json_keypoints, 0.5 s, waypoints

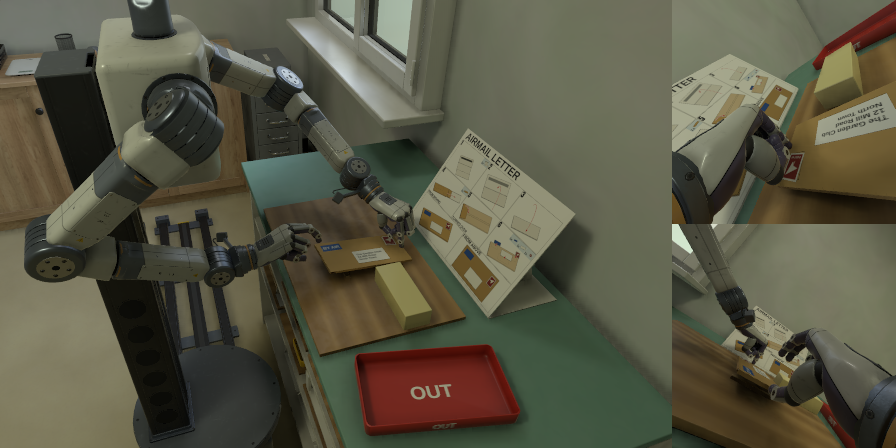R 306 -109 96, 83 5 -55, 55 3 83, 48, tips 15 15 124, 23 78 125, 6 78 125, -10 40 66, -21 39 59. L 564 -93 34, 21 -37 -90, -45 79 -43, 0, tips 22 -44 80, 17 -48 125, 6 -44 75, -10 -41 66, -22 -39 59. Base. Camera 58 -1005 854, 27 76 -60, 95 -32 2
{"right": {"points": [206.5, -115.7, 161.6, 287.8, -110.3, 67.3, 325.0, -108.4, 123.7], "thumb": [15.3, 15.4, 124.3], "index": [23.3, 77.9, 125.4], "middle": [6.0, 78.0, 125.3], "ring": [-10.3, 39.8, 66.5], "little": [-21.4, 39.3, 59.4]}, "left": {"points": [538.2, -48.3, 142.7, 559.2, -84.8, 29.9, 568.2, -100.5, 38.4], "thumb": [21.6, -44.2, 80.2], "index": [17.2, -48.0, 124.6], "middle": [5.9, -43.6, 74.7], "ring": [-9.9, -40.5, 66.3], "little": [-22.2, -38.7, 59.3]}, "base": [0.0, 0.0, 0.000]}

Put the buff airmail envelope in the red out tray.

{"right": {"points": [210.6, -115.1, 151.1, 296.7, -109.5, 63.8, 325.0, -108.0, 107.2], "thumb": [16.2, 28.9, 122.2], "index": [23.3, 69.8, 124.4], "middle": [6.0, 69.9, 124.1], "ring": [-10.3, 41.0, 64.1], "little": [-21.5, 39.4, 57.2]}, "left": {"points": [538.9, -49.0, 139.1, 559.2, -84.7, 26.0, 568.2, -100.5, 34.3], "thumb": [21.7, -44.1, 80.2], "index": [16.8, -48.0, 124.1], "middle": [6.6, -43.9, 75.1], "ring": [-9.9, -40.6, 66.3], "little": [-22.2, -38.7, 59.2]}, "base": [0.0, -0.3, 0.000]}
